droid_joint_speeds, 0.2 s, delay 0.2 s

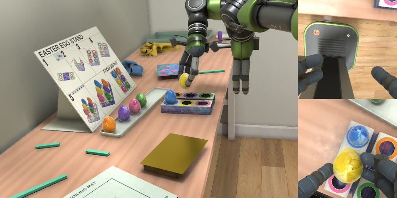R joints 1 -14 105 43 -97 57, 394 -129 113, 27 15 -95, 49 -87 0, 34, tips 0 -26 145, 12 25 147, -12 25 146. L joints -50 -29 120 34 -55 130, 209 -26 143, 1 -14 -99, 2 -99 14, 65, tips 0 41 141, 12 -40 142, -12 -41 142. Torso joints 771. Base. Camera 141 859 462, 34 -86 -37, -94 -33 -9

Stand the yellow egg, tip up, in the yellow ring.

[0.00, 0.05, -0.40, -0.02, 0.26, -0.24, 0.85, 0.000, 0.000, 0.000, 0.000, 0.000, 0.000, 0.000, 0.000, 0.000, 0.00, 0.00, 0.00, 0.00, 0.00, 0.00, 0.49, 0.000, 0.000, 0.000, 0.000, 0.000, 0.000, 0.000, 0.000, 0.000, 0.000, 0.000, 0.000, 0.00]
